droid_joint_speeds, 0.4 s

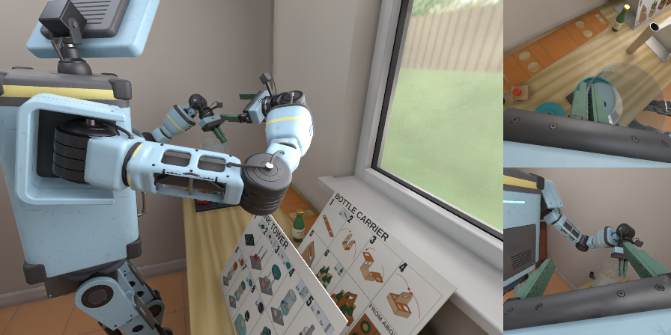R joints 79 34 -58 87 -28 74 -91, 416 -45 493, -44 89 -7, 81 43 40, 110. L joints 43 32 -10 102 -110 97 -32, 499 240 291, 30 -58 -76, -89 -45 0, 6. Torso joints 519. Base. Camera 35 -798 641, 47 79 -40, 86 -51 -1

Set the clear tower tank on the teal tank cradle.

[0.00, 0.00, 0.00, 0.00, 0.00, 0.00, 0.00, 0.00, 0.03, 0.02, 0.01, -0.11, 0.00, -0.02, -0.09, 1.00, 0.000, 0.000, 0.000, 0.000]
